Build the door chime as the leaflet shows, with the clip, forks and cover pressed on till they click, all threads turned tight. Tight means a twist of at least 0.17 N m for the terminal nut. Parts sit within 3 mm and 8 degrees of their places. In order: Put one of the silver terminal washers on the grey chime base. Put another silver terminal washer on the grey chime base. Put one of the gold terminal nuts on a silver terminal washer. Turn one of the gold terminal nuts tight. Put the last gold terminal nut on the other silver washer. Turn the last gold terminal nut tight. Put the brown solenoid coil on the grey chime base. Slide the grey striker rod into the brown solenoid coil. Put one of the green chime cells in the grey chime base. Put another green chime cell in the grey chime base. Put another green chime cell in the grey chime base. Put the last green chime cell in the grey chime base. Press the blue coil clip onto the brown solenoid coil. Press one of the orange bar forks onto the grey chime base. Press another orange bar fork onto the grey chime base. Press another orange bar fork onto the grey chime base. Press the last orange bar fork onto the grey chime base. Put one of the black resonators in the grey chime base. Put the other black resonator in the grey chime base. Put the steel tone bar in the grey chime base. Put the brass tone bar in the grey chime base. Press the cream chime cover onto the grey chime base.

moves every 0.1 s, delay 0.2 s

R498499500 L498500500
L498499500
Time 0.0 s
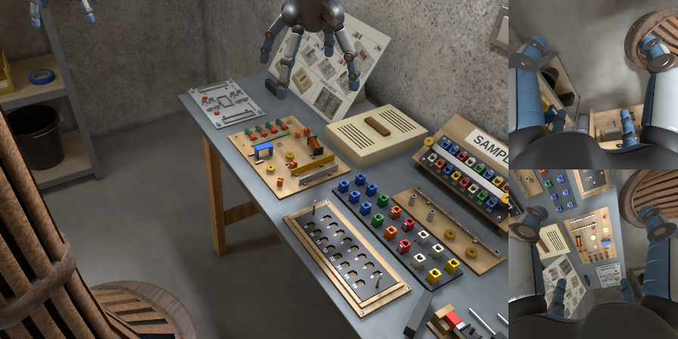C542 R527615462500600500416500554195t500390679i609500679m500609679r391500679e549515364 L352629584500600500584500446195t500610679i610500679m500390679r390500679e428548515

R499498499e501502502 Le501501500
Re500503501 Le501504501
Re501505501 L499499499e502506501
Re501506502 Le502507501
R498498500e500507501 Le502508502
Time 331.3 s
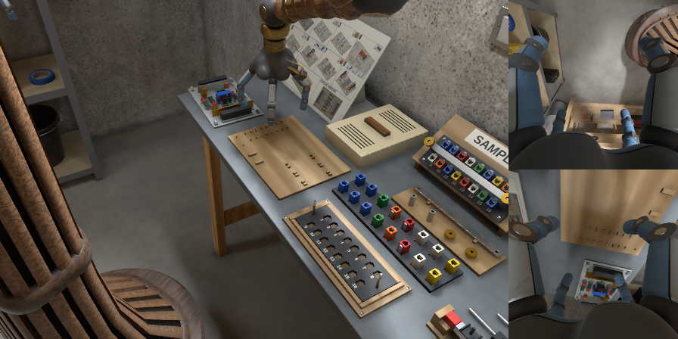C542 R518673516500600503402499520147t500413679i578500679m500580679r421500679e551558423 L290627576500600500598500479195t500610679i610500679m500390679r390500679e392565570

R556495476499531500500t500509500i488500500m500488500r512500500e503501471
R557495480499530500500t500509500i490500500m500488500r511500500e502500477
R558496484499528500500t500510500i495500500m500495500r505500500e501500485
R559496491499524500500t500511500i496500500m500495500r504500500
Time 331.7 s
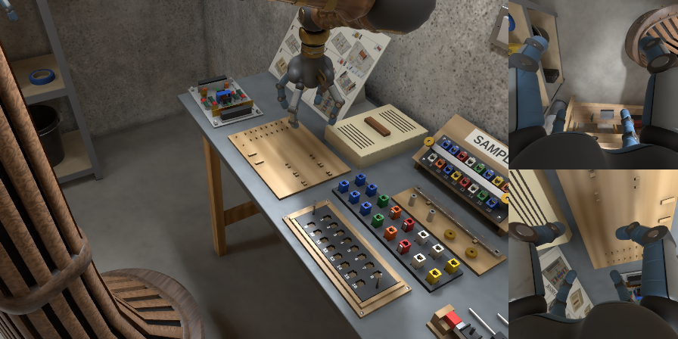C542 R542672505500600501423499564121t500425679i563500679m500565679r436500679e552558407 L290627576500600500598500479195t500610679i610500679m500390679r390500679e392565570

R559496498499521500500t500512500i498500500
R558497503500515499500t500501500i495500499m500494499r506500499
R555498506500507499500t500504499i489500498m500489498r511500498e498503520
R545500505t500501500i499500500m500499500r501500500e498502522
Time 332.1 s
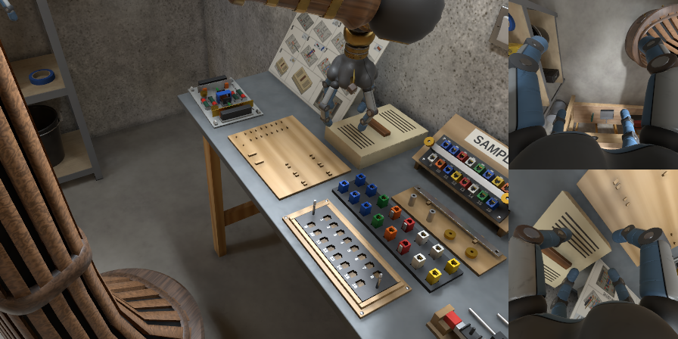C542 R566670501499600500448500585103t500437679i559500679m500560679r441500679e552559405 L290627576500600500598500479195t500610679i610500679m500390679r390500679e392565570

R531502504t500507499i496500499m500496499r504500499
R517502502t500502500i506500501m500505501r494500501
R506500501
hold
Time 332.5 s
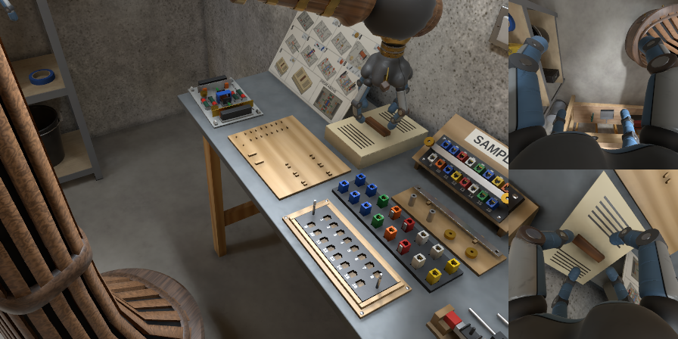C542 R587671503499600500454500589092t500442678i553500678m500553678r447500678e551561413 L290627576500600500598500479195t500610679i610500679m500390679r390500679e392565570

Rm500502500
hold
hold
hold
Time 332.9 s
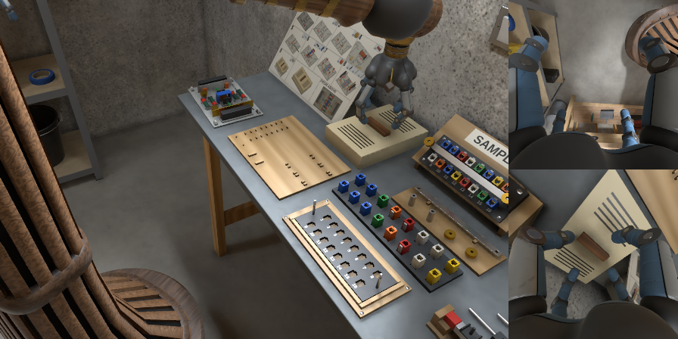C542 R588671503500600500453500588097t500442678i558500679m500558679r442500679e551561413 L290627576500600500598500479195t500610679i610500679m500390679r390500679e392565570

R498499501
hold
hold
hold
R498504499
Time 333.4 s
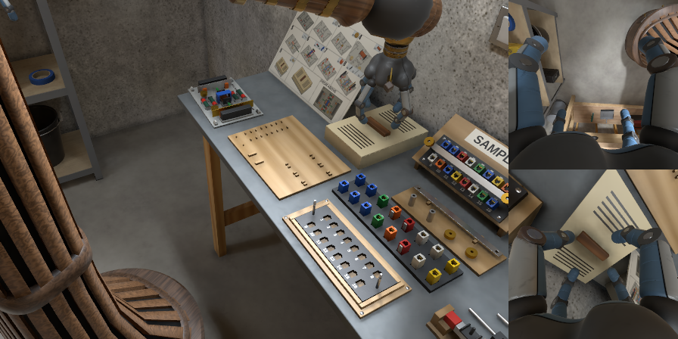C542 R588671504500600500453500588097t500442678i558500679m500558679r442500679e551561413 L290627576500600500598500479195t500610679i610500679m500390679r390500679e392565570

R498510500
R499515500
R499516500
R499513499
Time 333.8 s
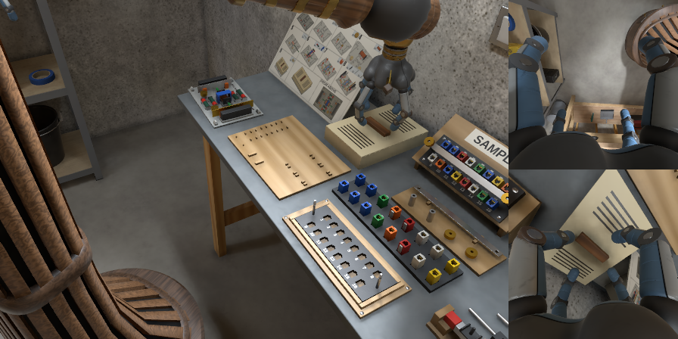C542 R587674504500600500453500588097t500442678i558500679m500558679r442500679e551562414 L290627576500600500598500479195t500610679i610500679m500390679r390500679e392565570

R499508499
R498503500
R498500500
hold
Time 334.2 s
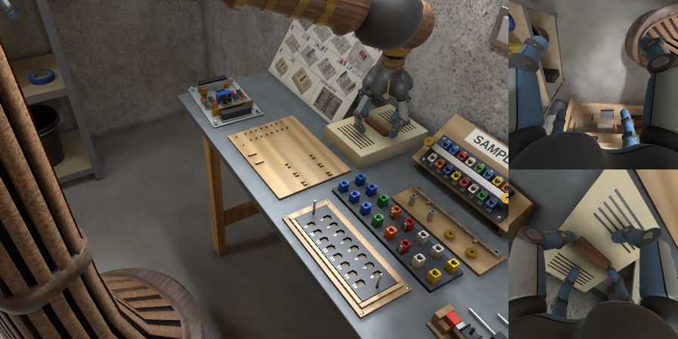C542 R588680504500600500453500588097t500442678i558500679m500558679r442500679e549567416 L290627576500600500598500479195t500610679i610500679m500390679r390500679e392565570

Rt500502500i498500500m500497500r503500500
Rt500504500i495500500m500495500r505500500
Rr505500500
Rt500504500i495500500m500495500r505500500
Rt500504500i496500500m500495500r505500500
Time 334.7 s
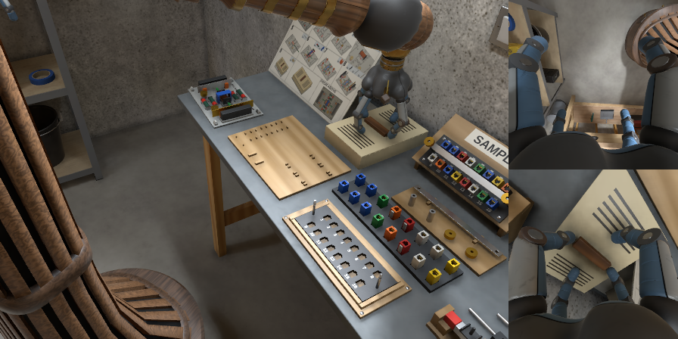C542 R587680504500600500453500588092t500444678i556500679m500556679r444500679e549567416 L290627576500600500598500479195t500610679i610500679m500390679r390500679e392565570

Ri496500500m500501500r505500500
Rt500499500i496500500m500501500r505500500
Rt500498500i496500500r505500500
Ri496500500r505500500
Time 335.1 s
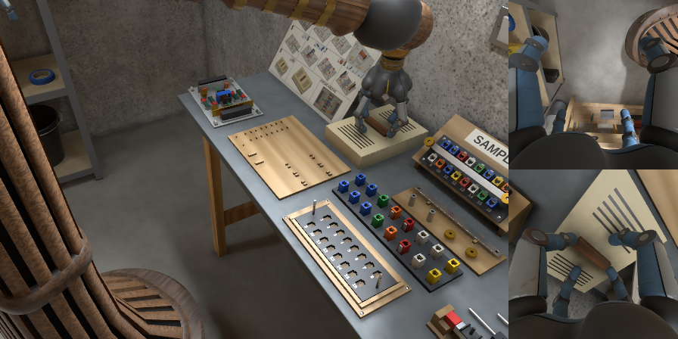C542 R587680504500600500453500588088t500447679i550500679m500554679r451500679e549567415 L290627576500600500598500479195t500610679i610500679m500390679r390500679e392565570

Ri496500500r505500500
Ri496500500r505500500
Ri496500500r505500500
Ri496500500r505500500
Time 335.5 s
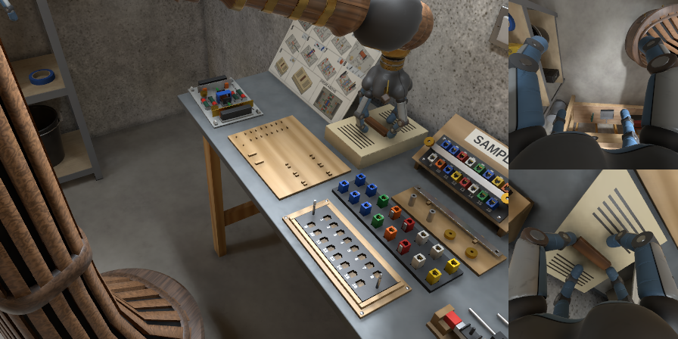C542 R587680504500600500453500588090t500445679i545500679m500555679r457500679e549567416 L290627576500600500598500479195t500610679i610500679m500390679r390500679e392565570

Ri496500500r505500500
Ri496500500r505500500
Ri496500500r505500500
Ri496500500r505500500
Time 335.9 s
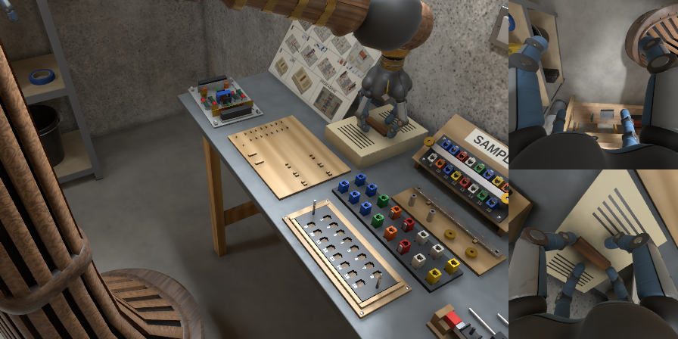C542 R587680504500600500453500588090t500445679i540500679m500555679r463500679e549567416 L290627576500600500598500479195t500610679i610500679m500390679r390500679e392565570

Ri496500500r505500500
Ri496500500r505500500
Ri496500500r505500500
Ri496500500r505500500
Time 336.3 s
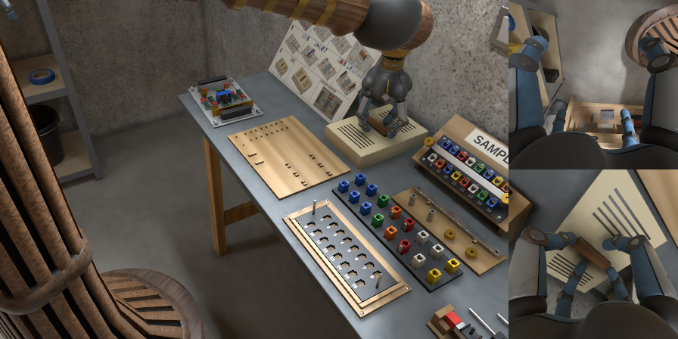C542 R587680504500600500453500588090t500445679i536500679m500555679r468500679e549567416 L290627576500600500598500479195t500610679i610500679m500390679r390500679e392565570

Ri496500500r505500500
Ri495500500r505500500
Ri495500500r506500500
Ri495500500r506500500
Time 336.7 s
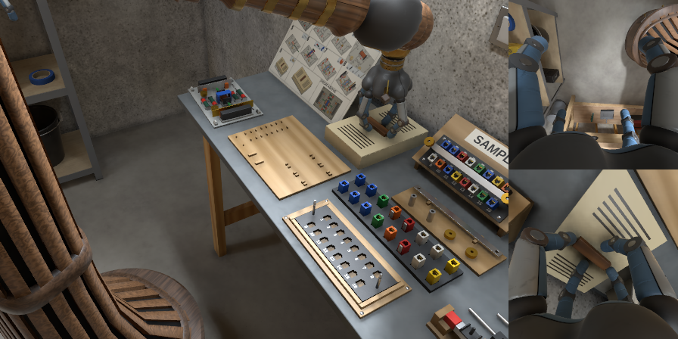C542 R587680504500600500453500588090t500445679i531500679m500555679r475500679e549567416 L290627576500600500598500479195t500610679i610500679m500390679r390500679e392565570

Ri495500500r506500500
Ri495500500r506500499
Ri495500500r501500499
Ri495500500
